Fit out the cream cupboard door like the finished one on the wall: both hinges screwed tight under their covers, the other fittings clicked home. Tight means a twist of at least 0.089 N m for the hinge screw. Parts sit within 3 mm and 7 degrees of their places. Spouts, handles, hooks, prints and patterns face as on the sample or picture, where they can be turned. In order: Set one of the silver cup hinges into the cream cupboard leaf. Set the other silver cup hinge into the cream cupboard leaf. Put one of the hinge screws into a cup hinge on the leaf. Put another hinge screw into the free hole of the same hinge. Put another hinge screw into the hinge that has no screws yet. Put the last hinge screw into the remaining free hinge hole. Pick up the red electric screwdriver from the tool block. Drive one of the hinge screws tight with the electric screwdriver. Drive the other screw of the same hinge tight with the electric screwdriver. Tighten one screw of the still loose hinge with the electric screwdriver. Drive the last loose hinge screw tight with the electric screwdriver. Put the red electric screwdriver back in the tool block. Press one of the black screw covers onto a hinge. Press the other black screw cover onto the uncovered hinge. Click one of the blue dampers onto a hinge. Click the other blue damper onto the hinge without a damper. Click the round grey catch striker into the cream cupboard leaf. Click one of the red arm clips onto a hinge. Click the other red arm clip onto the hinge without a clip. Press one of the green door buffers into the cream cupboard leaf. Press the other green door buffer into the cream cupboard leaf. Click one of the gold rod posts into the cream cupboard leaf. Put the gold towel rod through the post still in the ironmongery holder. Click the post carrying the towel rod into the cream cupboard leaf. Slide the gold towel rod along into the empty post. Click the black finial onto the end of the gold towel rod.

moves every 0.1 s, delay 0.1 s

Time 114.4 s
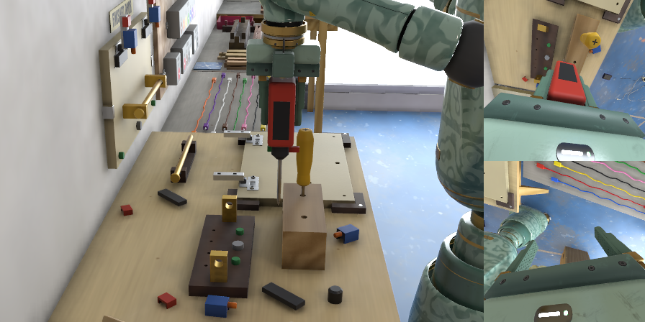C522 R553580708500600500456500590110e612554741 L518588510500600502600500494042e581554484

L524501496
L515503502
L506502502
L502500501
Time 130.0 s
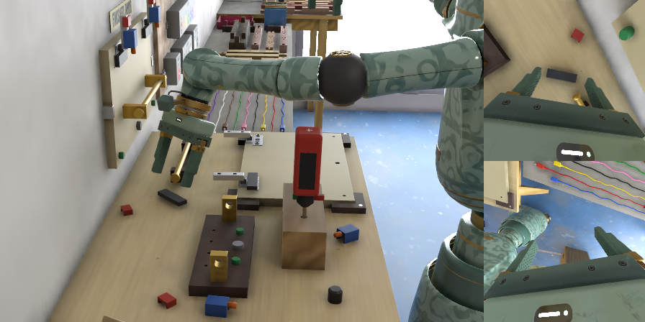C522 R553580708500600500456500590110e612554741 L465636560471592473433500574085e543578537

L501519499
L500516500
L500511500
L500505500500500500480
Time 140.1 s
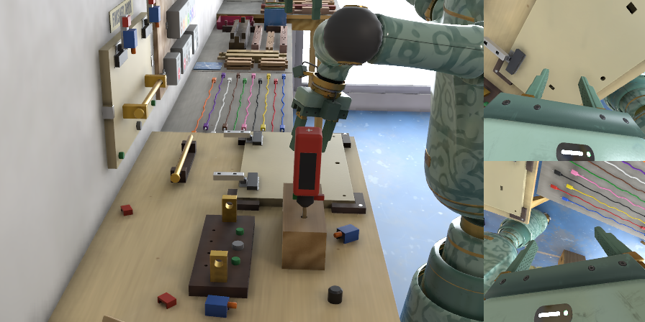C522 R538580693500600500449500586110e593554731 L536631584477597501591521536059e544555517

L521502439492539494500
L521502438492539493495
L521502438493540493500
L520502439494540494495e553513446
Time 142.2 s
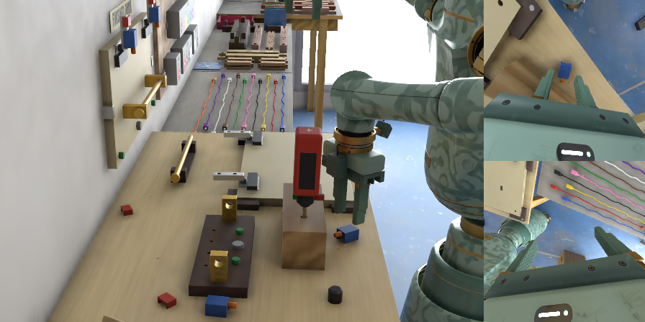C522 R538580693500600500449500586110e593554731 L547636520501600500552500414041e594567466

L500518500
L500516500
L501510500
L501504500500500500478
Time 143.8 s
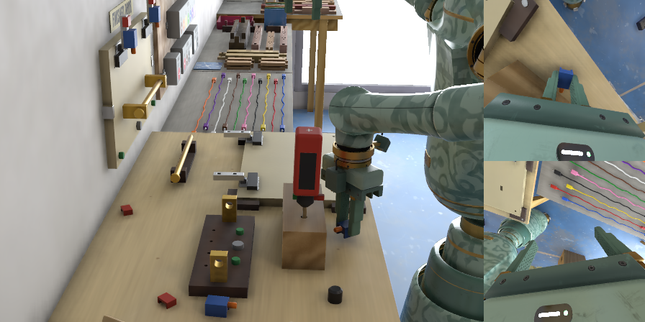C522 R538580693500600500449500586110e593554731 L547641520500600500552500414023e592568466

L508461510500499500500
L511458516500496500500
L506462522500488500500
L497470526500478499500
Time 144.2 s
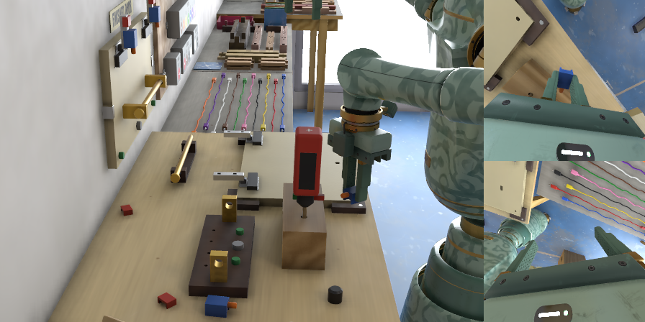C522 R538580693500600500449500586110e593554731 L550628524500600500553500415023e594565466

L484483529500467499500
L474493532501458500500
L469498533501454500500
L468500533501452500500
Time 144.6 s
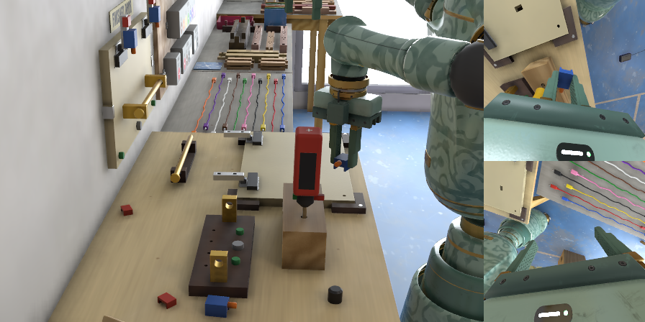C522 R538580693500600500449500586110e593554731 L546617535501600499582499442023e579558473

L468500533500452501500
L467500533500452501500
L467500533500451501500
L466501532500451501500
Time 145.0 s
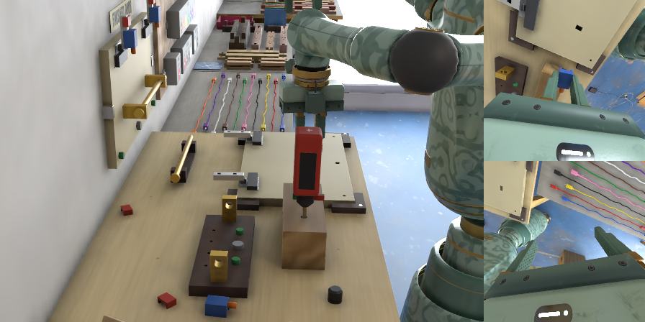C522 R538580693500600500449500586110e593554731 L532616550502600499599499511023e562557487

L463504529500452501500
L460508526500452502500
L457512520500453502500
L457516515500456501500
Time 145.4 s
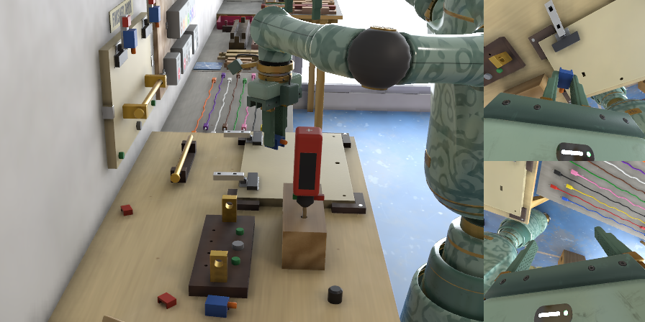C522 R538580693500600500449500586110e593554731 L515618565502600500559499581023e550561502

L464517510500465501500
L473515507500475502500
L485510503500486502500
L494506500500495501500
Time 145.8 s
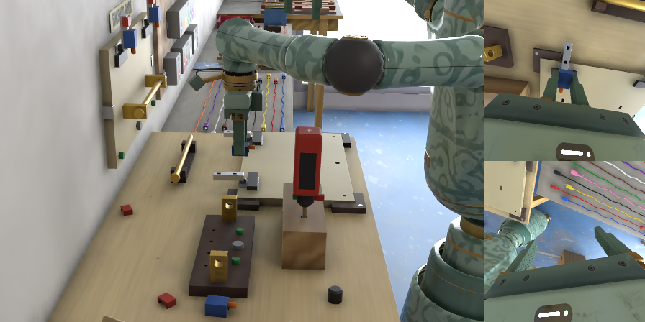C522 R538580693500600500449500586110e593554731 L499625571502600500509499600023e544566513

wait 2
L500500499500500500500
hold
L501500500
hold
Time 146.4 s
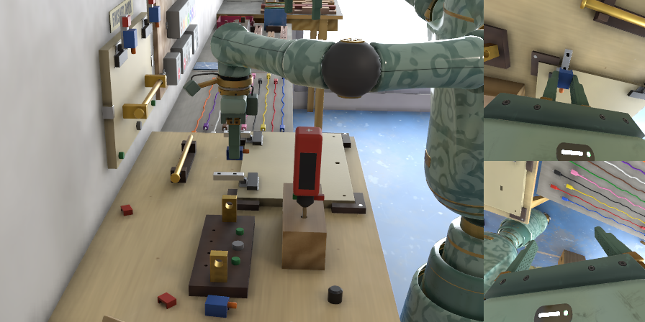C522 R538580693500600500449500586110e593554731 L497626571501600501505499600023e543568514

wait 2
L500502500
L500505500
L501510500
L501515500500499500500
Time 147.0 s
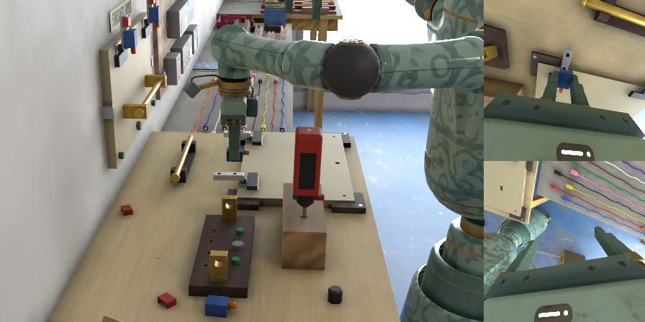C522 R538580693500600500449500586110e593554731 L497628571501600501505499600023e543568514

L500516500
L501514500
L501511500
L500509500
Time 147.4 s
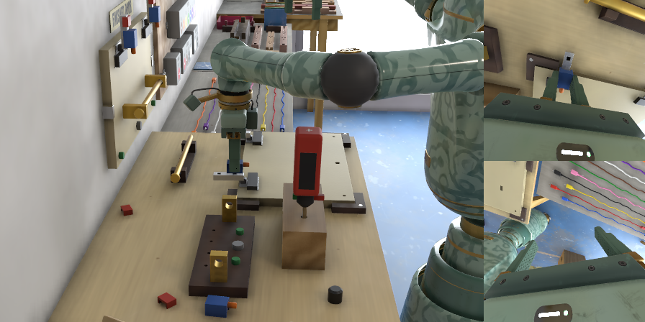C522 R538580693500600500449500586110e593554731 L497634571501600500504500600023e543572514

L500508500
L501507500
L501511500
L501513500
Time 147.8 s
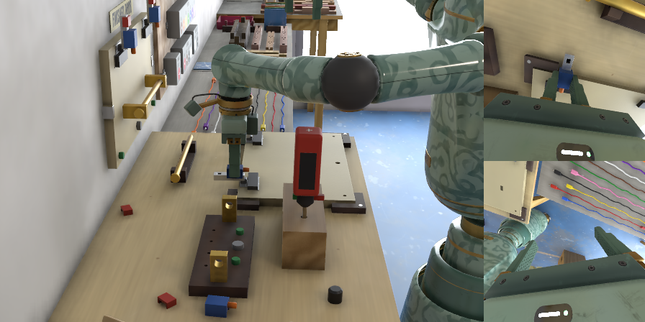C522 R538580693500600500449500586110e593554731 L497636571500600501504499600023e543573515

L501515500
hold
L501516499
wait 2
L501517500500500499490
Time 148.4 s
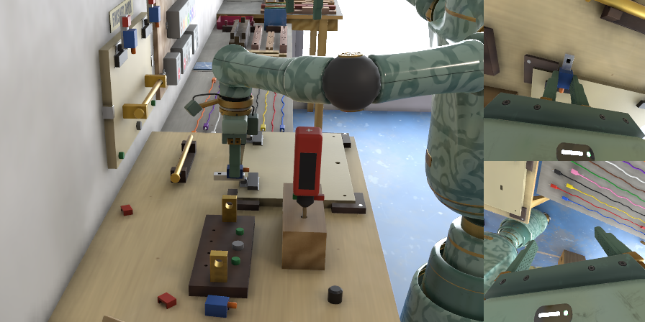C522 R538580693500600500449500586110e593554731 L497636571500600501503499600023e543574515

hold
L501518500
L501519500
hold
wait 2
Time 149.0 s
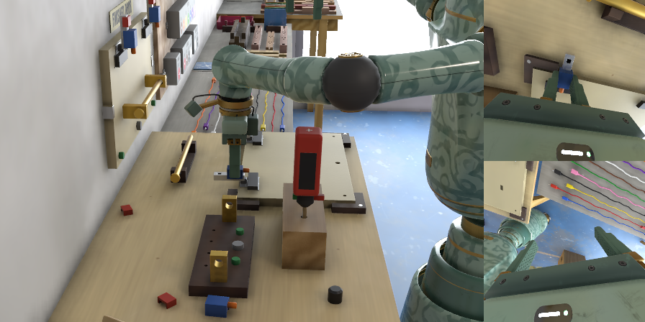C522 R538580693500600500449500586110e593554731 L497637571500600501503499600023e543574515

L501516500
L501513500
L501509500
L501505500
L501502500
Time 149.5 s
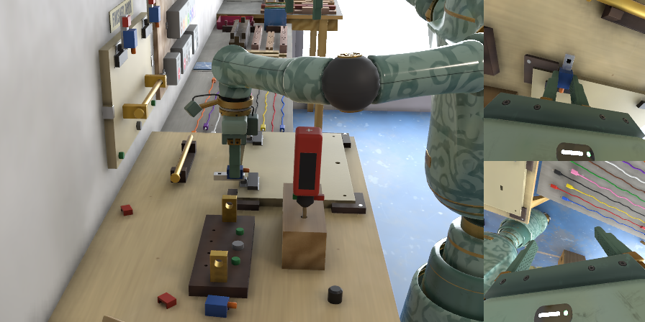C522 R538580693500600500449500586110e593554731 L497637571500600501503499600023e543574515

L501500500500501500513
L501499501
hold
L500499500
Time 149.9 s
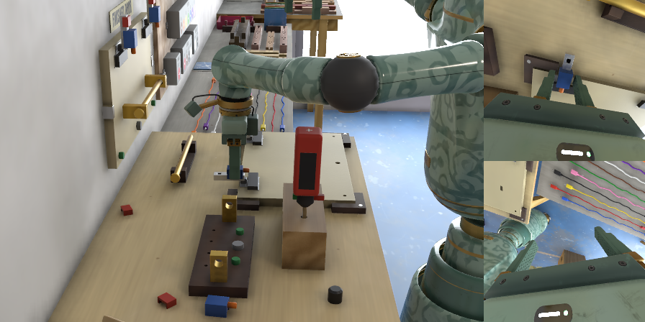C522 R538580693500600500449500586110e593554731 L497637571501600501504499600036e543573514

hold
L500499500
L500496500
L500490500
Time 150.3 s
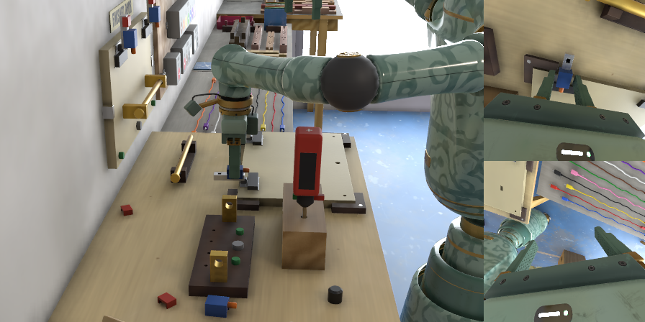C522 R538580693500600500449500586110e593554731 L497636571501600501504499600036e543573514

L501484499
L501480495
L500478488
L499481474500501501500
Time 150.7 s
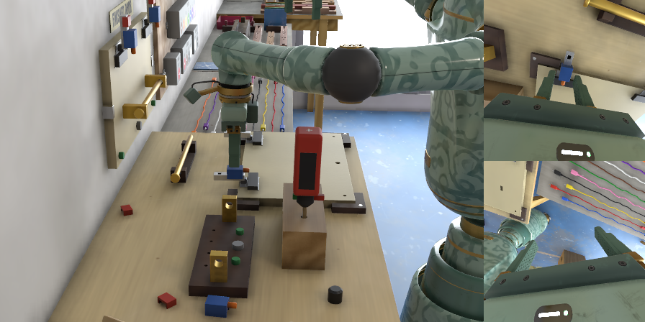C522 R538580693500600500449500586110e593554731 L497629569500600501504499600036e543570513

L498485460500501502500
L497489447501502503500
L497492440501502503503
L497494437500502503500
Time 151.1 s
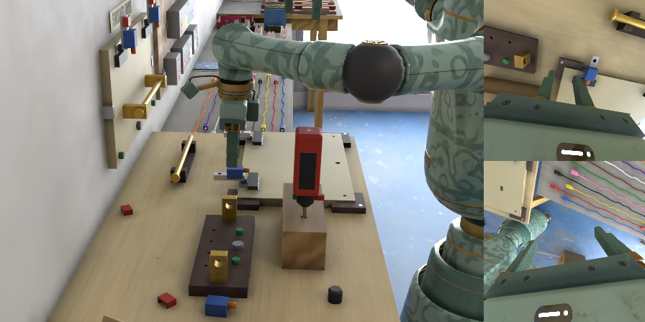C522 R538580693500600500449500586110e593554731 L496623554497600501506499600036e549565501

L497496437500502504500
L496499437500502504500
L496500436500503503500
L497500436500502503500
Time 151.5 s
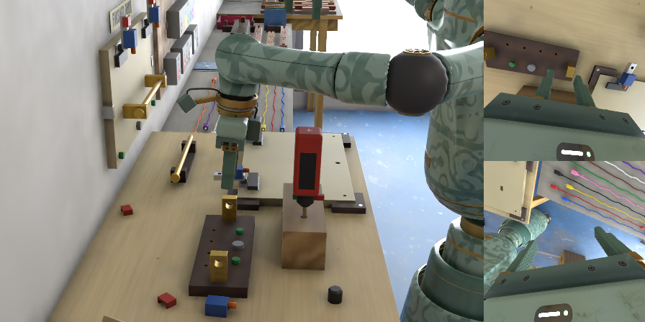C522 R538580693500600500449500586110e593554731 L494621523491600503510498599039e561565486

L497500437500502504500
L497500437500502504500
L496499437500502504500
L496500437500502504500
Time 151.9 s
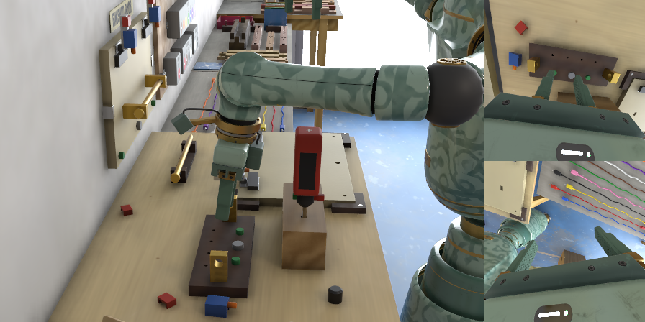C522 R538580693500600500449500586110e593554731 L493621498486599504513498599039e571567477

L497503440499502504500
L497510448499502503500
L497518460
L498524476500501502500
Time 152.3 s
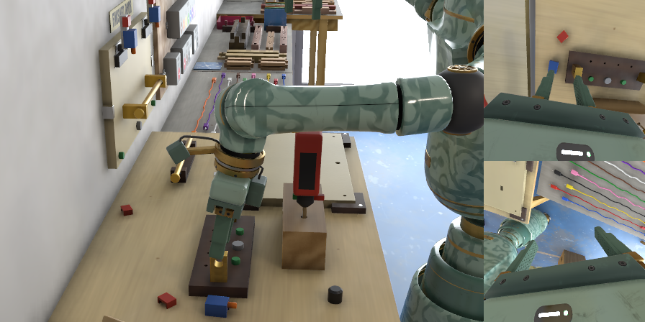C522 R538580693500600500449500586110e593554731 L491624470481598505517498599039e574568475

L499525489
L500517496
L500508500
L500503501
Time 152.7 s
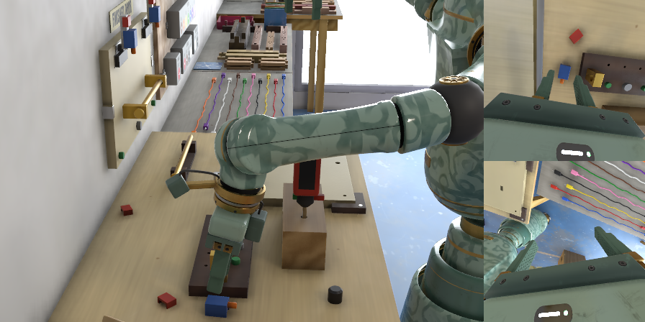C522 R538580693500600500449500586110e593554731 L491633465479598505517498598039e573572476

hold
hold
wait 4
L500499501
hold
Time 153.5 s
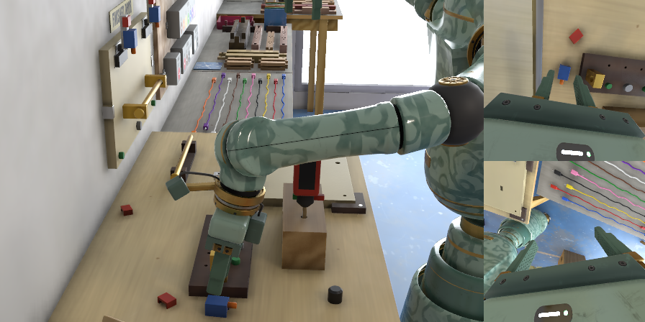C522 R538580693500600500449500586110e593554731 L491634465479598505517498598039e573573476

hold
L501500500
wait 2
L500502500
L500506500
L500514501
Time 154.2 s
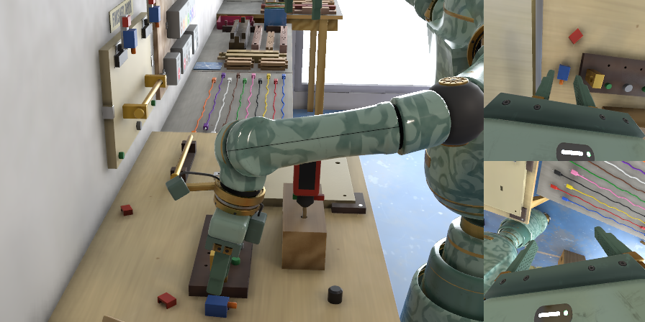C522 R538580693500600500449500586110e593554731 L491634465479598505517498598039e573573476

L500519501
L500519500
L501516500499500500500
L501511500
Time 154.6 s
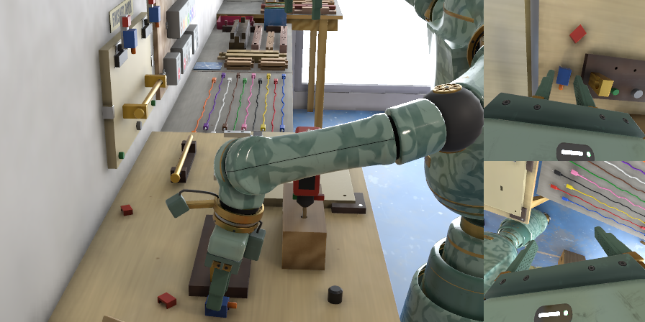C522 R538580693500600500449500586110e593554731 L490642466479598505517498598039e572576477

L501505500500500500480
L501502500
hold
hold
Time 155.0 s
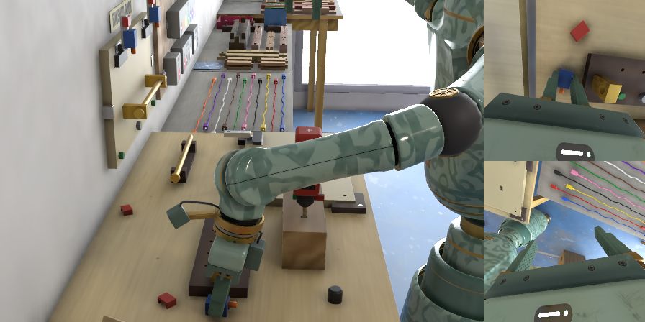C522 R538580693500600500449500586110e593554731 L490645466480598505517499598023e572577477

hold
L500500499500500500494
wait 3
L500499500
L500497500
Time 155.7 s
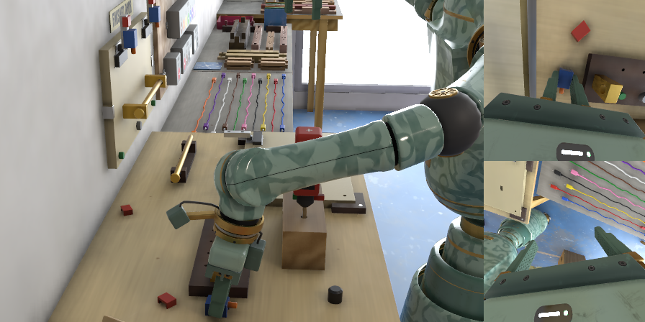C522 R538580693500600500449500586110e593554731 L490645466480598505517499598023e572577477

L500490500
L501482501
L501474501
L501469503
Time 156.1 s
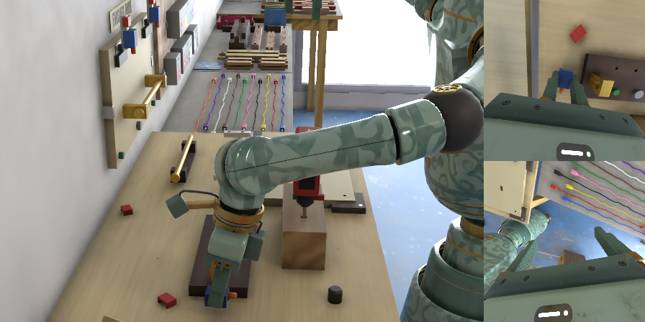C522 R538580693500600500449500586110e593554731 L490640466480598505517499598023e572576477

L501467511
L502468521
L503477537e504486497
L503487552500499500500e504491498
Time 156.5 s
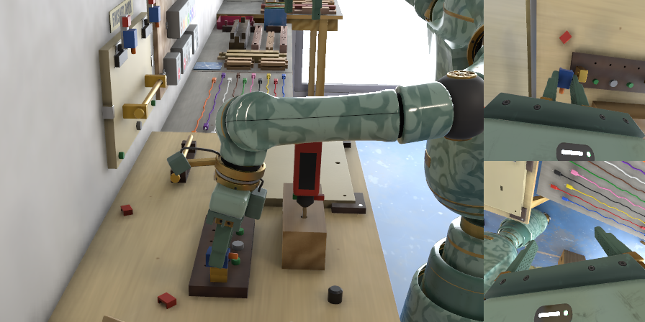C522 R538580693500600500449500586110e593554731 L491626472479598504517499599023e575570475

L504495561
L505499565501499499500
L505499566501498499500
L505500566
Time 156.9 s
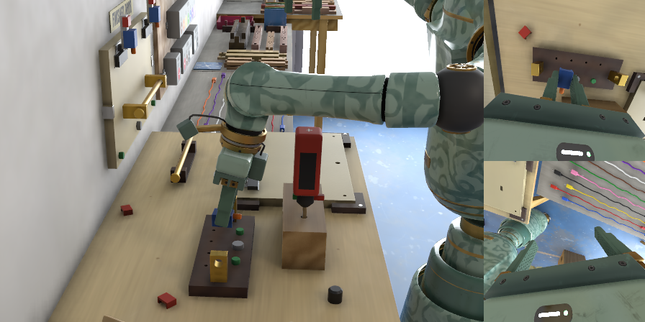C522 R538580693500600500449500586110e593554731 L493624499480598504515500599023e574568475

L504500566500499500500
L504500566
L505500565501499500500
L505500565501499500500
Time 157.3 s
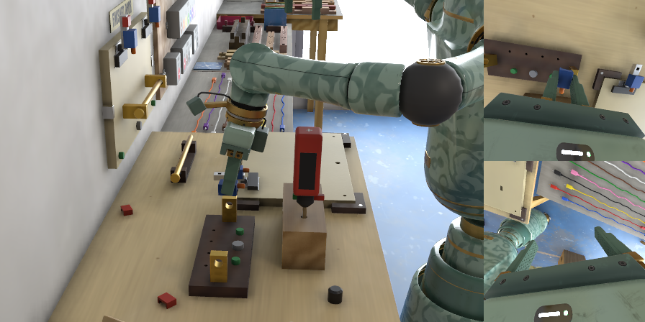C522 R538580693500600500449500586110e593554731 L495624528480598502513500599023e565568482

L505500565501499500500
L504499566500498500500e472496536
L504499566
L505499565501499500500
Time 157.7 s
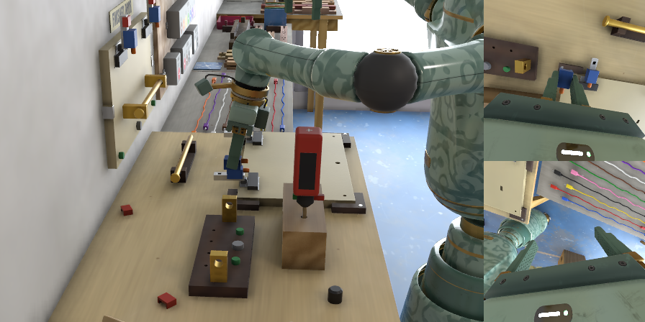C522 R538580693500600500449500586110e593554731 L496624557480598502511500599023e553567495

L505500564501499500500
L504500564500499501500
L505499565500499501500
L505499566501499500500
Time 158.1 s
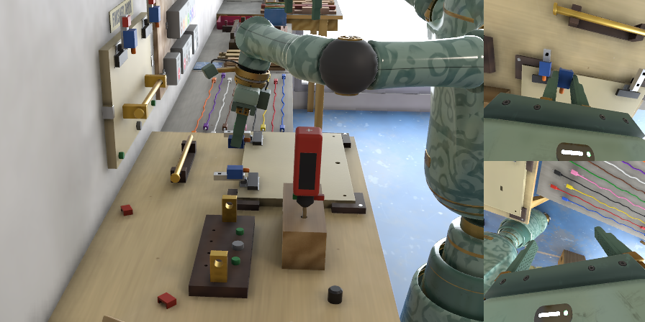C522 R538580693500600500449500586110e593554731 L498625585481598501509501600023e543567516

L504499565501499500500
L504500564501499501500
L504501563500499501500
L504502559500499501500
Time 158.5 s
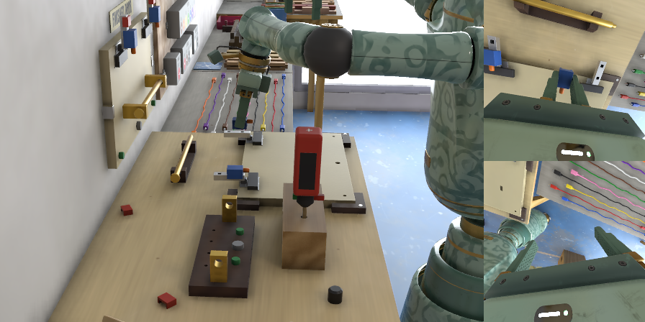C522 R538580693500600500449500586110e593554731 L500625614481598501507500600023e538567542

L504503547501499501500
L502505532
L500504517
L500502506
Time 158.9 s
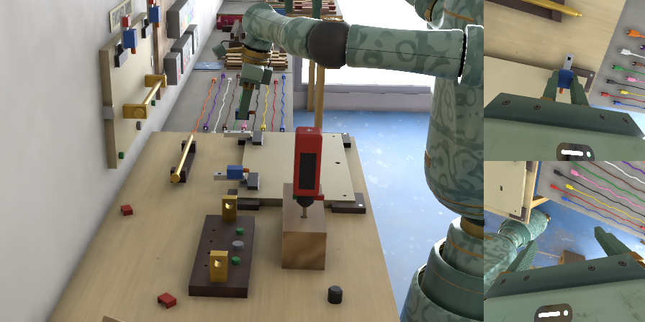C522 R538580693500600500449500586110e593554731 L502627633481598501506500600023e542569565

L500501501500500500500
hold
hold
hold
hold
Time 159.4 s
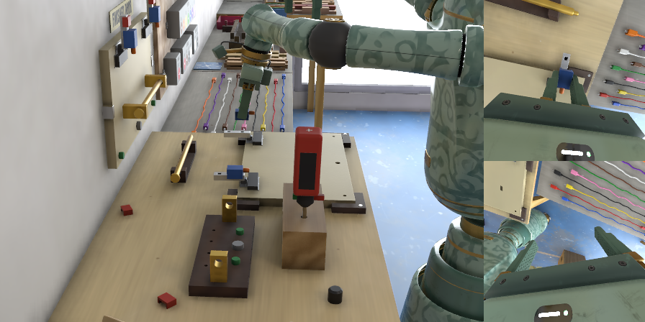C522 R538580693500600500449500586110e593554731 L501627633481598501506500600023e543570567

hold
hold
hold
L501499499
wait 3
L500502500
L500506499
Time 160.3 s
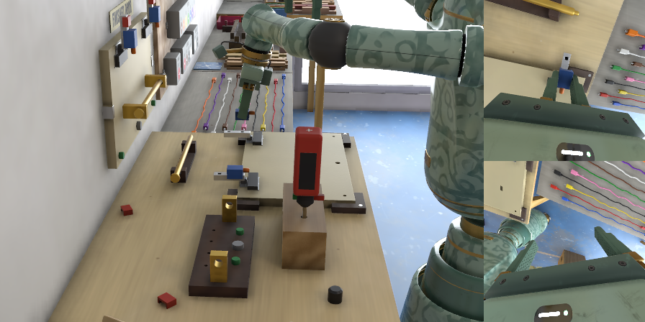C522 R538580693500600500449500586110e593554731 L502627633481598501506500600023e543570566

L501511499
L501515499500499500500
L500516500
L500514500
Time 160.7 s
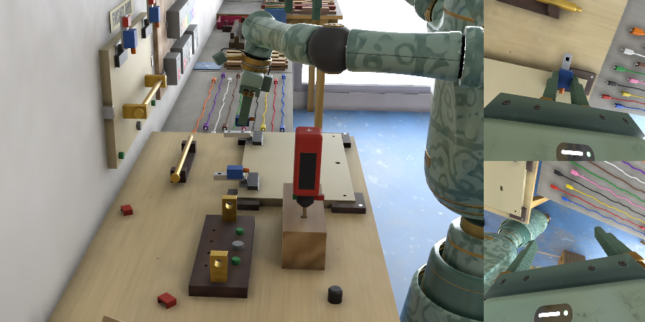C522 R538580693500600500449500586110e593554731 L502632633481598501505500600023e543572566

L501511500
L501509500
L501508500
L501510499
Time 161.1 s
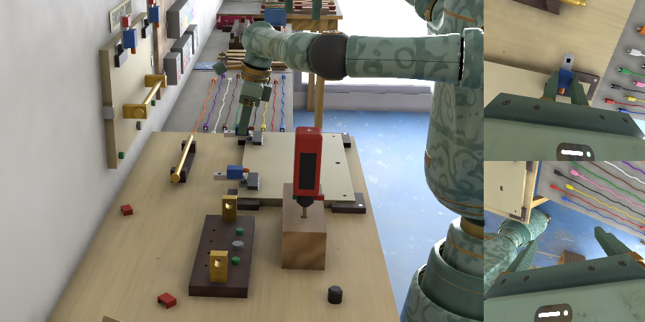C522 R538580693500600500449500586110e593554731 L501637633480598501505500600023e543575567

L501513499
L501516499500500499500
L501517499
L501517499
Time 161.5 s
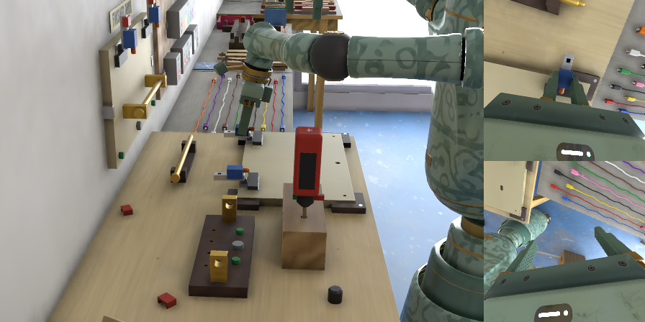C522 R538580693500600500449500586110e593554731 L501637633479598501505500600023e543576567

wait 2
L501513499
L501509499
L501505499
L501501499500500499513
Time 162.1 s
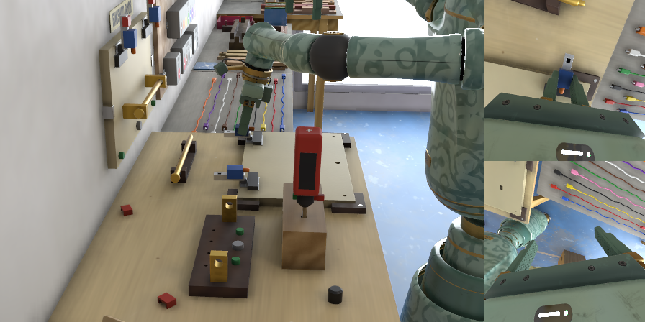C522 R538580693500600500449500586110e593554731 L501637633479598502505499600023e543576566

hold
L501500500
hold
hold
